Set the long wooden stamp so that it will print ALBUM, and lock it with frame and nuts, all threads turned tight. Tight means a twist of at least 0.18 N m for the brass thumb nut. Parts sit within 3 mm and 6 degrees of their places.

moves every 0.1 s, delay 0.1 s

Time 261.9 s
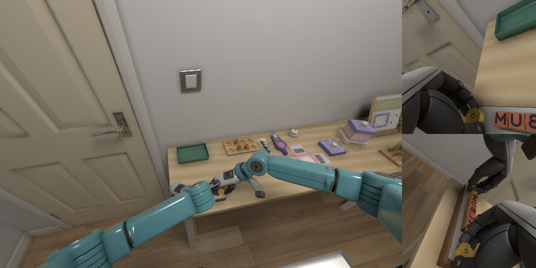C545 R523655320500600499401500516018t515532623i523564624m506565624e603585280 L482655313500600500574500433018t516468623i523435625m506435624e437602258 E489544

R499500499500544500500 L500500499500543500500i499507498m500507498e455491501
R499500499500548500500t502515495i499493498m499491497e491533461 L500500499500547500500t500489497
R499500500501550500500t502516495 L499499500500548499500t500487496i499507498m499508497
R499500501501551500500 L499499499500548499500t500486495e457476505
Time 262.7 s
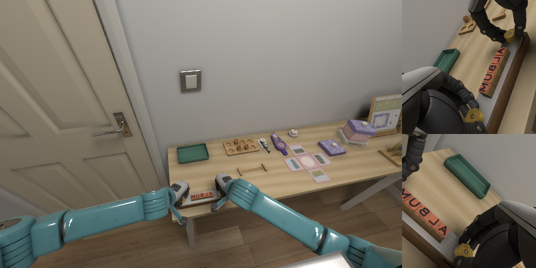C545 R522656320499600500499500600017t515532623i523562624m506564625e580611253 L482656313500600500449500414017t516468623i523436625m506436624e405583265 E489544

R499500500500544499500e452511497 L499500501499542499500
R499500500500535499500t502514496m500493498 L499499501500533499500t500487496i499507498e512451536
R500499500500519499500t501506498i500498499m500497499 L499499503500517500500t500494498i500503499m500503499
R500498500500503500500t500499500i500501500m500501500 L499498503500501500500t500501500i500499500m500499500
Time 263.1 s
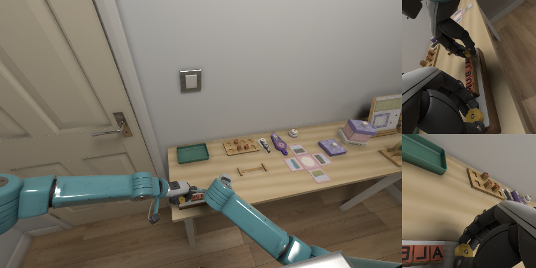C545 R522656320499600500554501584017t515532623i523562624m506565625e564614252 L482655312500600501411500455017t516468624i523436625m506436624e407565278 E489544

R500498500501486500500t500499500i500501500 L501499499499486500500i500499500m500499500
R500498499501472500500t500499500i500502500m500502500 L501499498499474500500t500502500i500498500m500498500
R501499499500461500500t500498500i500502500m500502500e547490507 L500499500500463501500t500502500i500498500m500498500
R501500499500454500500t499496500i500504500m500504500 L500499502501455501500t500504500i500496500m500497500
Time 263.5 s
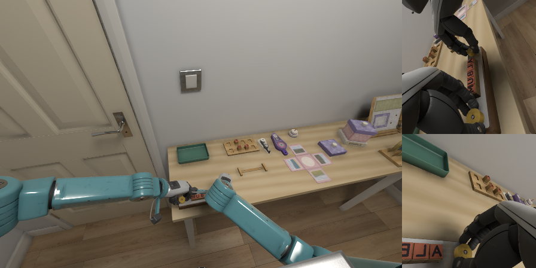C545 R522655320500600500530500595021t515529624i523565625m506567625e577612253 L482655312500600499425500434022t516470624i524434625m506433625e404579268 E489544

R501500500500451500500m500503500 L500499502501451500500t500503500e517541475
R500500499499450500500t500497500 L500500501501450500500t500503500
R500500500499449500500t500497500i500502500 L501500501501450501500t500503500e536530489
R501500500499449501500m500501500 L502500501501451501500m500499500
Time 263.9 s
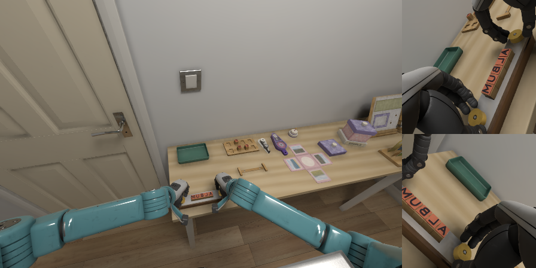C545 R522655320501600500459500591028t515526624i523568625m506570625e597601262 L482655313500600499487500401028t516474624i524431625m506430625e414594260 E489544

R502500501499451501500t500498501i500502501 L502500501501453501500t500503500i500499500
R502500501499454501500i500502501 L501501500500454500500t500501501i500498501e546515498
R501500502500457501500t500505501i500496501m500494501 L501502500500457500500t500495501i500504501m500506501
R501500502500460501500t500511500i500489500m500489500 L501502500500461501500t500489500i500510500m500511500
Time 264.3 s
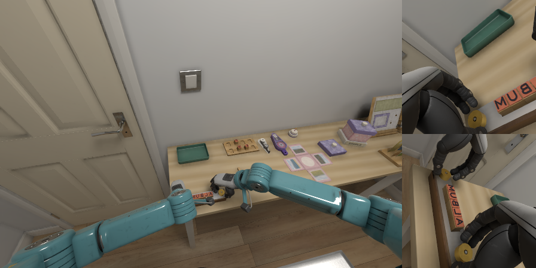C545 R522656320501600500410501543032t515523624i523571626m506570625e604586277 L482655313501600500554500416032t515476624i524429625m506430625e432601258 E489544

R501500502499469501500t501504499i500497499m500499499 L501501499500470501500t500498500i500502500m500501500
R500500501499480501500t501511497i500495498m500496498 L501500500500481501500t500493498i500502499m500501498e519498505
R499500500500490500500t501515495i499493497m500494497 L500500500500491501500t501487496i499504498m500503497
Rt501513496i499493498m500494498 L500500500500497500500t502482494i499508497m500507497
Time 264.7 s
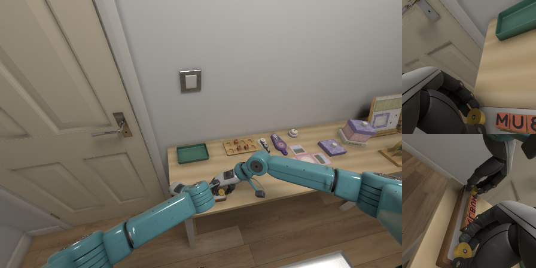C545 R523656320500600500400500504019t516531624i524565625m506565624e601583283 L482655313500600500582500442021t515470624i524434625m506435624e442601259 E489544

R500499500500499500500t500511497 Lt502485495
Lt502485495i499509498m500507498
Rt500511497
R500500500t500512497i499493499m500494498
